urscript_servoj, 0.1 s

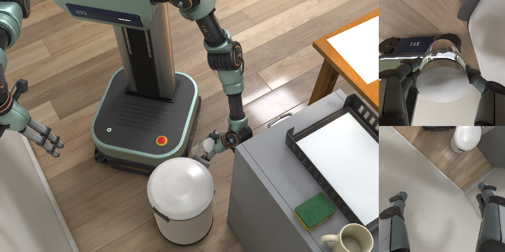R joints 111 -23 3 9 -112 -65, 614 13 1040, 0 0 -100, 0 100 0, 126, tips 0 -75 146, 12 74 147, -12 74 147. L joints -11 21 40 -112 60 -59, 150 317 280, -9 -55 -83, 99 -15 -1, 71, tips 0 46 145, 12 -42 147, -12 -42 147. Torso joints 501. Camera 972 512 1890, -49 -16 -86, -25 97 -4
servoj([1.9362, -0.4024, 0.0541, 0.1510, -1.9597, -1.1355]) # right
rq_move(0) # right
set_thumb([0.000, -0.075, 0.146]) # right
set_index([0.012, 0.074, 0.147]) # right
set_middle([-0.012, 0.074, 0.147]) # right
servoj([-0.1964, 0.3637, 0.6985, -1.9462, 1.0479, -1.0214]) # left
rq_move(111) # left
set_thumb([0.000, 0.046, 0.145]) # left
set_index([0.012, -0.042, 0.147]) # left
set_middle([-0.012, -0.042, 0.147]) # left
set_torso([0.501])

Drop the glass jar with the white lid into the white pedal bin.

servoj([1.9394, -0.4026, 0.0488, 0.1522, -1.9576, -1.1357]) # right
servoj([-0.1692, 0.3575, 0.6444, -1.9149, 1.0469, -1.0879]) # left
rq_move(141) # left
set_thumb([0.000, 0.028, 0.144]) # left
set_index([0.012, -0.029, 0.145]) # left
set_middle([-0.012, -0.027, 0.145]) # left
